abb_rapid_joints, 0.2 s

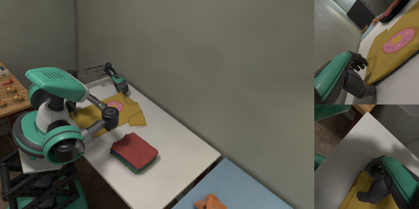R joints 108 -19 -91 92 91 -68 6, 234 253 28, 8 -29 -95, -25 92 -30, 61, tips 15 8 124, 21 85 125, 4 84 125, -13 84 122, -28 87 110. L joints 83 52 -60 40 136 -84 -99, 637 375 31, 24 -40 -88, -19 87 -45, 58, tips 15 -11 124, 21 -85 125, 4 -84 125, -13 -84 121, -28 -86 110. Torso joints 142. Base. Camera -71 -1031 1197, 48 63 -61, 86 -48 18
T_ROB_R: MoveAbsJ [107.9,-18.9,-91.5,92.3,90.6,-68.2,6.3], vmax, fine, tool0;
T_ROB_R: g_MoveTo 61.3;
T_ROB_R: Set_thumb [14.9,8.3,123.8];
T_ROB_R: Set_index [21.3,84.8,125.3];
T_ROB_R: Set_middle [4.0,84.5,125.4];
T_ROB_R: Set_ring [-12.5,84.0,121.7];
T_ROB_R: Set_little [-28.1,87.1,109.5];
T_ROB_L: MoveAbsJ [82.7,52.1,-59.7,40.2,136.2,-84.1,-99.0], vmax, fine, tool0;
T_ROB_L: g_MoveTo 58.0;
T_ROB_L: Set_thumb [14.7,-11.5,124.2];
T_ROB_L: Set_index [20.9,-84.8,125.1];
T_ROB_L: Set_middle [4.1,-84.1,125.4];
T_ROB_L: Set_ring [-12.7,-84.3,121.4];
T_ROB_L: Set_little [-27.9,-85.7,109.5];
Set_torso [141.8];
Set_base [0.0,0.0,0.0];

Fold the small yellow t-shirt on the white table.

T_ROB_R: MoveAbsJ [107.9,-18.4,-90.9,93.0,90.1,-67.6,6.5], vmax, fine, tool0;
T_ROB_R: g_MoveTo 60.3;
T_ROB_R: Set_thumb [15.0,9.3,123.9];
T_ROB_R: Set_index [21.4,84.8,125.4];
T_ROB_R: Set_middle [4.3,84.2,124.9];
T_ROB_R: Set_ring [-12.5,84.7,121.6];
T_ROB_R: Set_little [-28.0,87.2,109.4];
T_ROB_L: MoveAbsJ [83.1,52.5,-59.9,40.8,135.5,-84.1,-98.5], vmax, fine, tool0;
T_ROB_L: g_MoveTo 65.2;
T_ROB_L: Set_thumb [15.2,-4.0,124.2];
T_ROB_L: Set_index [20.8,-85.1,125.0];
T_ROB_L: Set_middle [4.1,-84.8,125.3];
T_ROB_L: Set_ring [-12.6,-85.0,121.2];
T_ROB_L: Set_little [-27.5,-87.3,109.0];
